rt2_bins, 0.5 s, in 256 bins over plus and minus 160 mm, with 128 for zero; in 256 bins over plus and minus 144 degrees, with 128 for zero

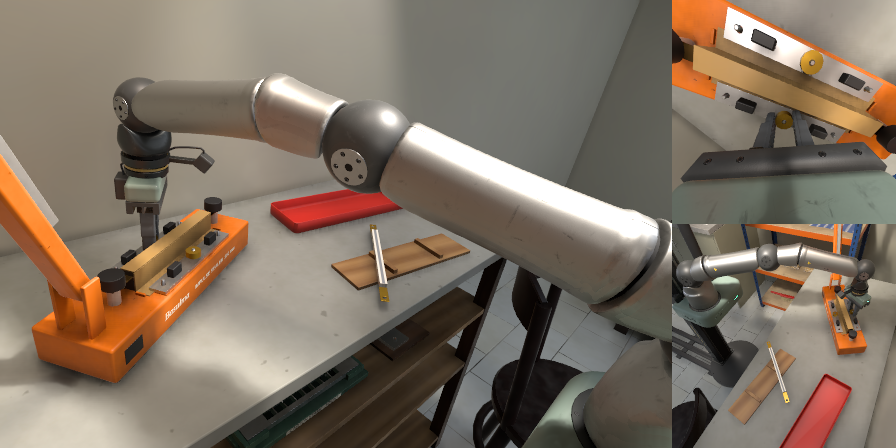R 739 233 83, 2 1 -100, -86 52 -1, 24. Base. Camera 107 484 465, 59 -67 -45, -70 -71 13

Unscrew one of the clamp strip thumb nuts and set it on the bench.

0 129 129 128 127 128 182 255 128 128 128
